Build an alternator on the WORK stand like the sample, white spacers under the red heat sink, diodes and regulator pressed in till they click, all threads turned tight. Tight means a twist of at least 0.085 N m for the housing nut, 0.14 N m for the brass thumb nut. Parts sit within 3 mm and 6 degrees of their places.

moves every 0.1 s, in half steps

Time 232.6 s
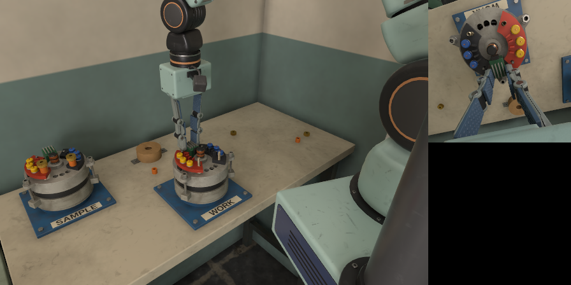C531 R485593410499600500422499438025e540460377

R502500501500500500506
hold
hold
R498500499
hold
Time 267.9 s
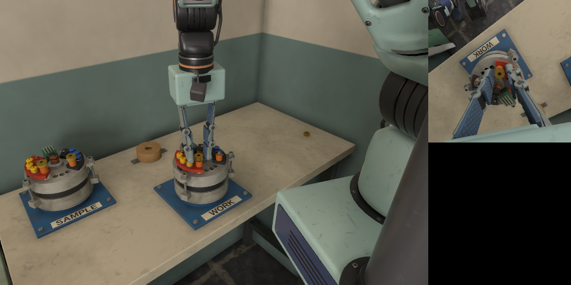C531 R492589391500600500406500466027e510465323

R500500500501480498500
R500500500500444500500
R500500500500416500500
R502500501500400500500
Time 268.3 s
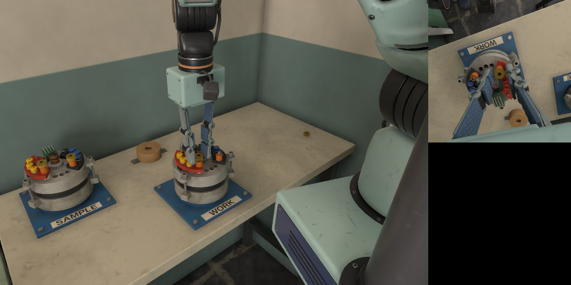C531 R492589391501600500424501435027e513462326

R500500500500392500500
R500498500500388500500
R500498500500390500500
R500500500500390500500e524484526
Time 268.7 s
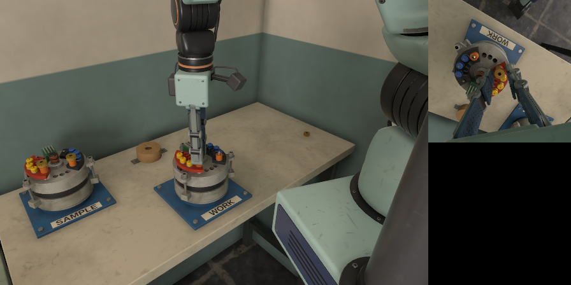C531 R492588391501600500496500400027e520457334

R500500500500392500500
R500500500500390500500
R500500500500390500500
R500500500498388499500
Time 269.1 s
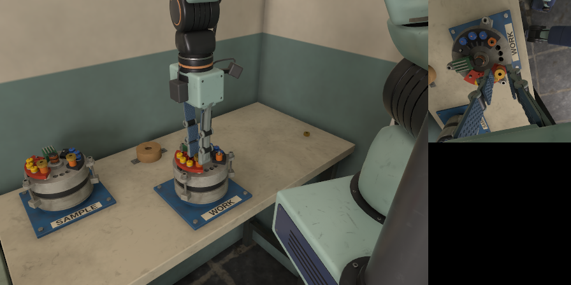C531 R492589391501600500570500429027e525454339

R500500500498390499500
R500500500500390500500
R500500500500390500500
R500500500500390500500
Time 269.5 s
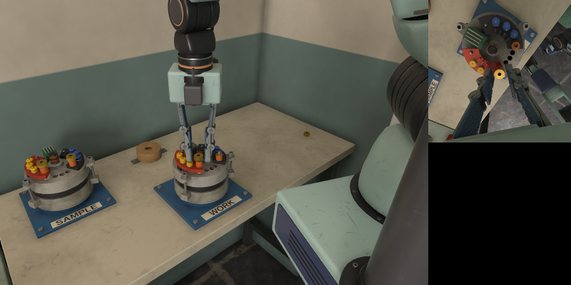C531 R492589390501600500600499503027e529453345

R500500500499390502500
R500500500500390500500
R502500501500390500500e510498514
R500500500498390499500
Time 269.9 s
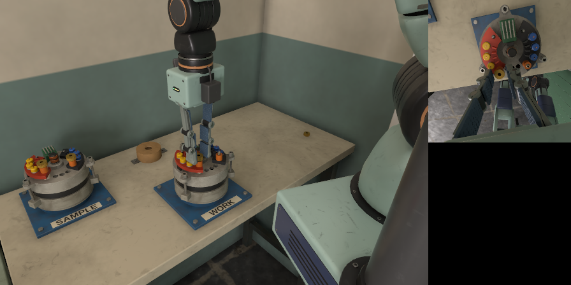C531 R492589391500600500565500576027e533452349

R501500498498390499500
R500500500500390500500
R500500500500390500500
R500500500500390500500
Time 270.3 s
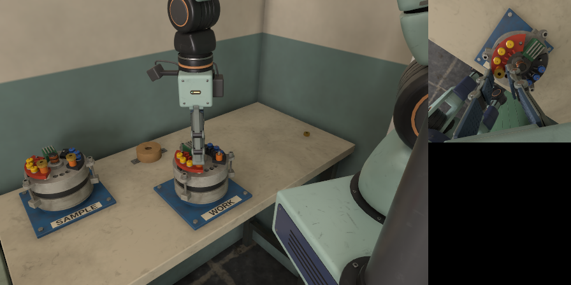C531 R492589390501600500488501599027e535451353

R500500500500392500500
R500500500500390500500
R500500500500390500500
R500500500500390500500
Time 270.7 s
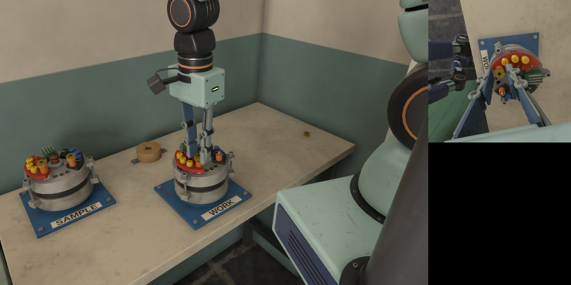C531 R492589390501600500420501559027e539451356

R500500500500390500500
R500500500498390499500
R500500500498390499500e510502514
R500500500499390502500
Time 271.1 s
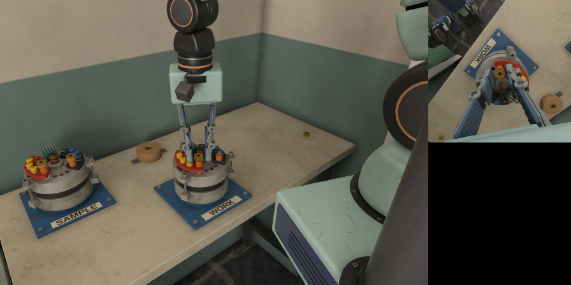C531 R492589390501600499402501482027e541452360

R500500500499394502500
R502500501500404500500
R500500500500428500473e515502521
R500500500500466500500
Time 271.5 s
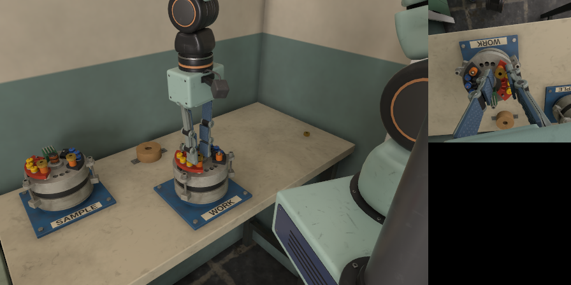C531 R492588390500600499436499423025e544452364

hold
hold
hold
hold
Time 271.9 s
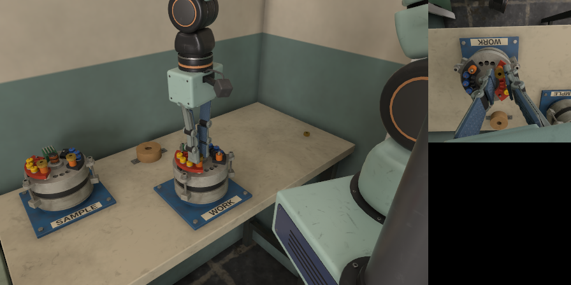C531 R492588390500600499439499421019e545452365

R502502501500520500500
R502502501500556500500
R502502501500586500500
R502502501500604500500
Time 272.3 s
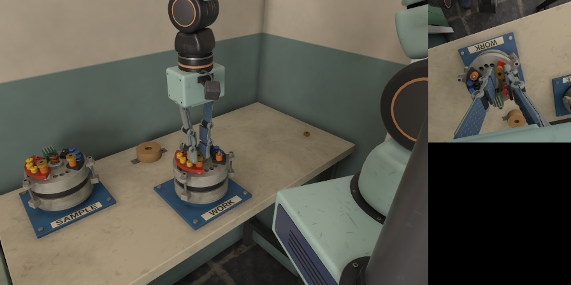C531 R492589390500600499415499447018e544452363

R502502501500610500500
R502502501501612498500
R502502501501614498500
R502502501500614500500
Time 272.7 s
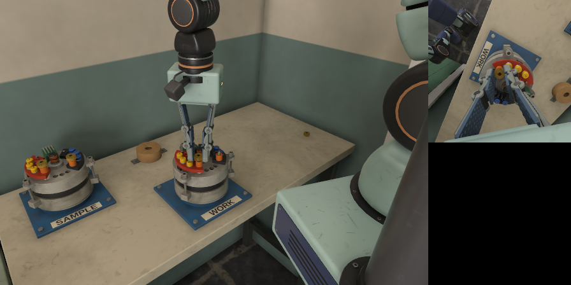C531 R492589390500600499403500526018e541451360

R502502501500612500500
R502502501501610498500e480500478
R502502501501612498500
R502502501500612500500
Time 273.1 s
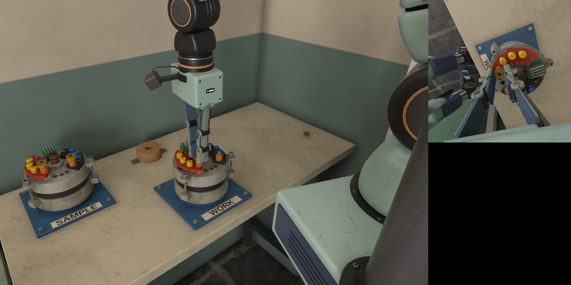C531 R492589390500600499454501589018e538451355

R502502501500612500500
R502502501500610500500
R502502501500612500500
R502502501500612500500e480504478
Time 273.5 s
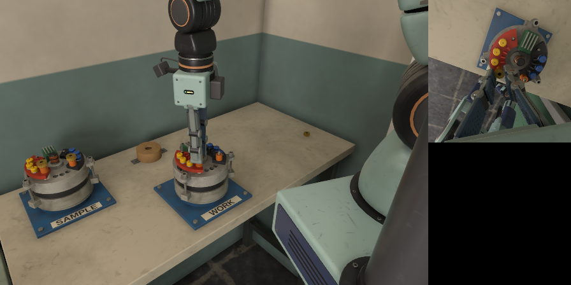C531 R492589390500600500534500594018e535451352

R502502501498610499500
R502502501498610499500
R502502501500612500500
R502502501500612500500
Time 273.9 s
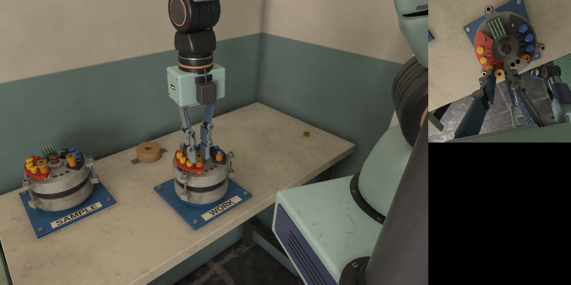C531 R492589390500600500592500538018e532452348

R500502500500612500500
R500502500501610498500
R500502500501610498500e476508474
R502502501500612500500
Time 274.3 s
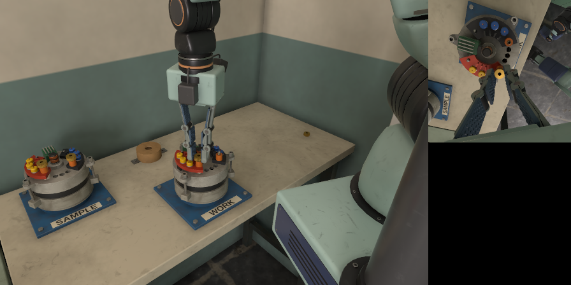C531 R492589390501600500591499458018e528453344

R500502500500610500500
R500502500501612498500
R500502500501610498500e471512468
R500502500500610500500
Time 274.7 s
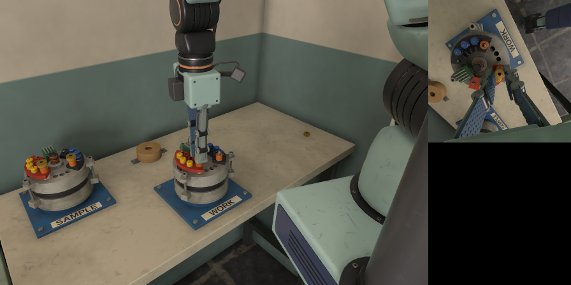C531 R492589391501600500530500405018e523455338

R500502500500610500500
R500502500500610500500
R500502500500610500500
R500502500500610500500e464524463
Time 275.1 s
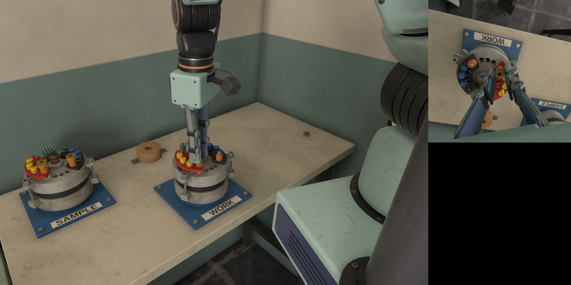C531 R492589391501600500450501413018e518458332

R500502500500606500500
R500502500500596500500e451540453
R500500500500570500500e452544452
R500500500501534498500
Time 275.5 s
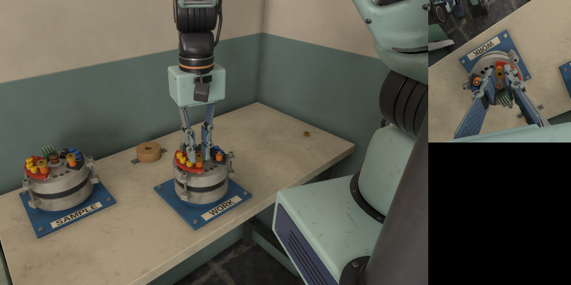C531 R492589391500600500407500464018e509465322

hold
hold
R500500500500500500510
R500500500500500500508
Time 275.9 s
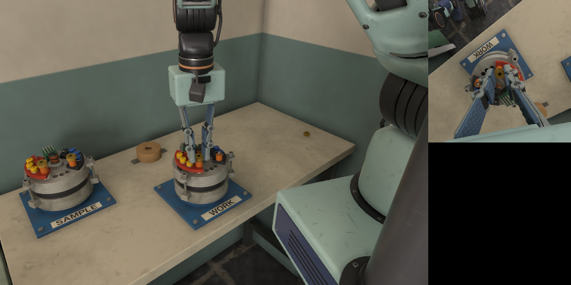C531 R492589391500600500405500468019e508466321

hold
hold
R500500500500492500500
R500500500500460500500
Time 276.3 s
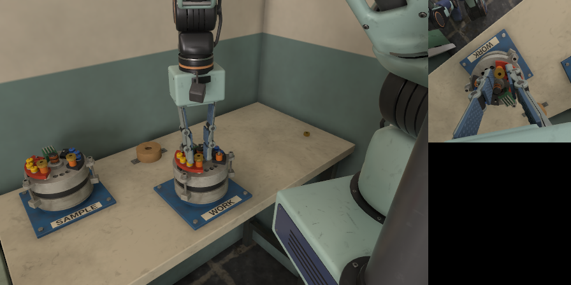C531 R492589391500600501406501466027e508466321

R500500500500426500500
R502500501500402500500
R500500500500388500500
R500500500500384500500
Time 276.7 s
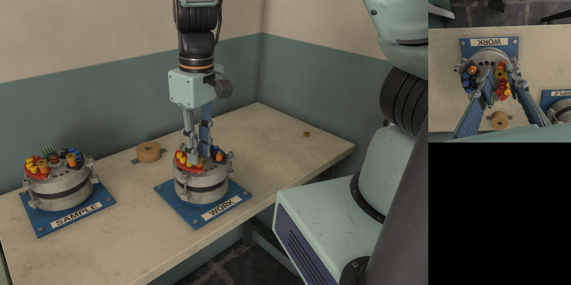C531 R492589391501600500448500415027e514460328

R500500500500384500500
R500500500500384500500
R500500500500384500500
R500498500500384500500
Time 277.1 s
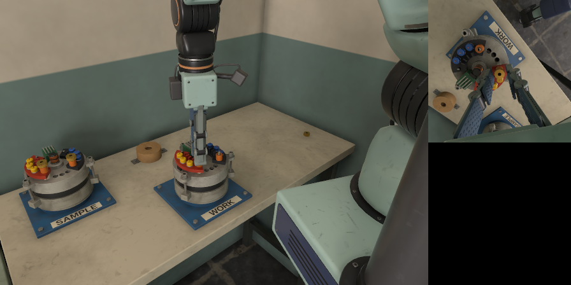C531 R492589391501600500531500405027e521456336

R500498500500384500500e523490524
R500500500500384500500
R500500500500384500500
R500500500500384500500
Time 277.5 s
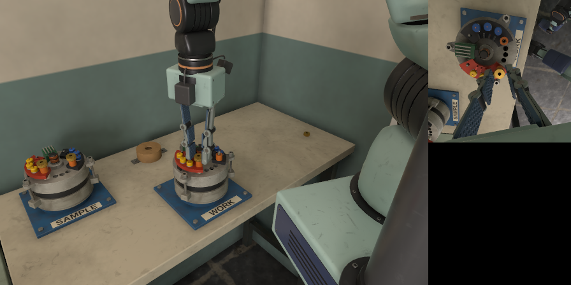C531 R492589390501600500593499463027e526454341

R500500500500386500500
R500500500500384500500
R500500500498384499500
R500500500498386499500
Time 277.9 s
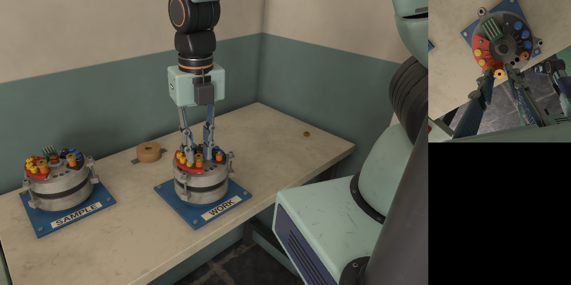C531 R492589390501600500588499547027e531452347

R500500500500386500500
R500500500500384500500
R500500500500382500500e512498515
R500500500499384502500
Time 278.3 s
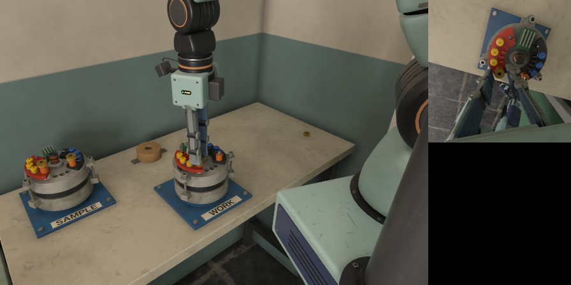C531 R492589390501600500522500598027e534452351

R500500500498384499500
R502500501500384500500
R500500500500382500500
R500500500500384500500
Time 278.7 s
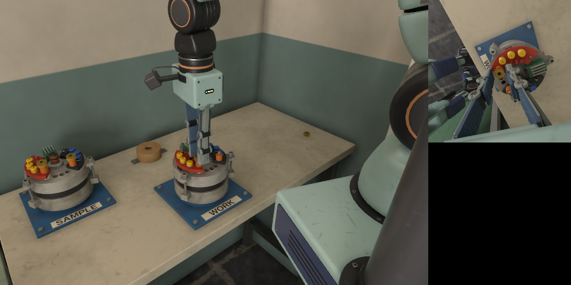C531 R492589390500600500440501580027e537451355

R500500500500386500500
R500500500500396500500
R500500500500410500473
R500500500500444500500
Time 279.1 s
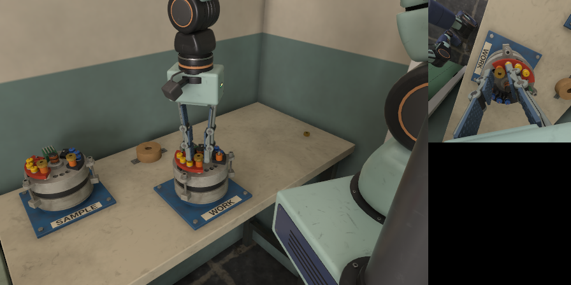C531 R492589390500600500401500514026e540451358

hold
hold
hold
hold
